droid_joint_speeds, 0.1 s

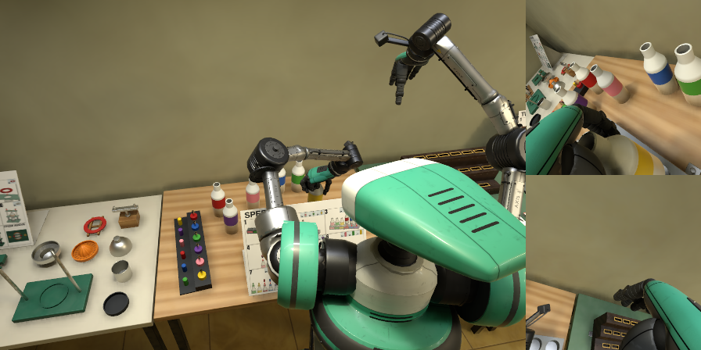R joints 137 17 -79 63 -93 106 -129, 497 -58 606, 0 0 -100, 100 -9 0, 96, tips 15 -12 123, 21 106 124, 4 106 125, -13 107 122, -28 104 102. L joints 113 19 -117 90 86 -100 143, 512 126 183, 0 0 -100, -20 -98 0, 48, tips 15 -14 124, 24 -78 126, 7 -77 125, -10 -42 56, -22 -42 51. Torso joints 281. Base. Camera -404 235 1049, 75 7 -66, 10 -100 0

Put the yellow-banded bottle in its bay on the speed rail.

[0.00, 0.00, 0.00, -0.01, 0.00, 0.00, -0.01, 0.00, 0.000, 0.000, 0.000, 0.000, 0.000, 0.000, 0.000, 0.000, 0.000, 0.000, 0.000, 0.000, 0.000, 0.000, 0.000, -0.02, -0.04, -0.01, -0.06, 0.00, -0.02, 0.02, 0.65, 0.000, 0.000, 0.000, 0.000, 0.000, 0.000, 0.000, 0.000, 0.000, 0.000, 0.000, 0.000, 0.000, 0.000, 0.000, 0.000, 0.000, 0.000, 0.00]
